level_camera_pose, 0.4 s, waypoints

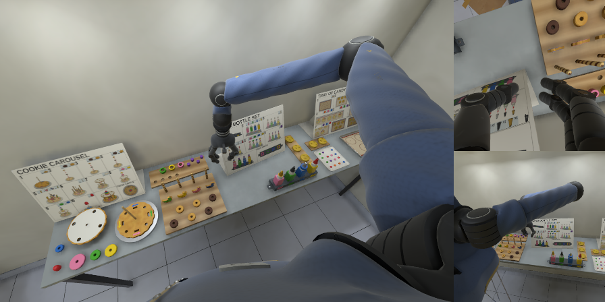R -16 721 548, 1 100 0, -100 0 -5, 40, tips 0 -32 177, 15 31 178, -15 30 178. Base. Head -15 50. Camera 882, 0 77 64, 100 0 0
R496680387501600500400500495040t500500500i500500500m500500500 B500500500 E500500

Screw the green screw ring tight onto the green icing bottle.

R460686388500600500413500451040t500501500 E501500
